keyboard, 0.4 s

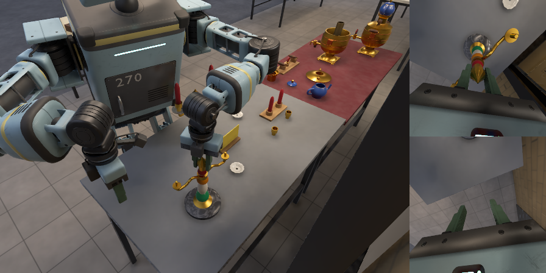R -221 523 375, 0 100 -1, 62 -1 -79, 54. L -9 591 513, 1 100 -1, 94 -1 -35, 29. Base. Camera 1565, 0 68 73, 100 0 0

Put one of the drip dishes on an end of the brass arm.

L> e45 x10
